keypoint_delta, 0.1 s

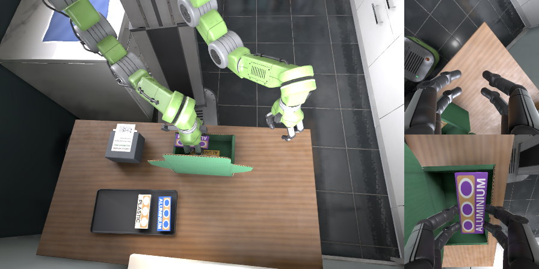R -81 754 253, 8 100 -1, 8 0 100, 42, tips 19 -28 146, 18 30 146, -18 29 146, -18 -28 146. L 219 748 290, 9 99 -11, 60 -14 -78, 38, tips 18 27 147, 18 -27 147, -18 -27 147, -18 27 147. Base. Camera 1717, -8 94 35, 100 8 0

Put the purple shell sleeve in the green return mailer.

R511502494501500514499499485t500513497i500482495m500480495r500519494 L500500500504500496498501503t500500499i500500500m500500500r500500500 B500500500
